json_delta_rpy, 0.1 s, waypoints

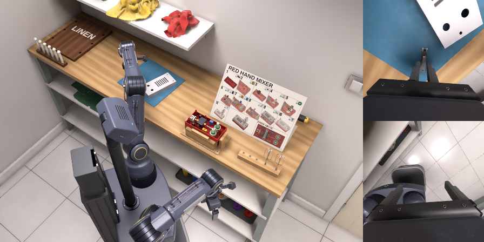R 296 -240 68, 0 0 -100, -1 -100 0, 110. L 152 642 45, 0 -1 -100, -39 -92 0, 17. Base. Camera 17 -838 1484, 17 60 -79, 95 -30 -2

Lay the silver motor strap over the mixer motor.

{"right": {"position": {"x": 0.2, "y": -1.3, "z": -0.4}, "rotation": {"roll": -0.2, "pitch": 0.1, "yaw": 0.5}}, "left": {"position": {"x": 0.3, "y": -0.5, "z": -5.6}, "rotation": {"roll": 0.1, "pitch": 0.1, "yaw": 0.9}}, "base": {"forward": 0.1, "left": -0.1, "turn_left": 0.0}}
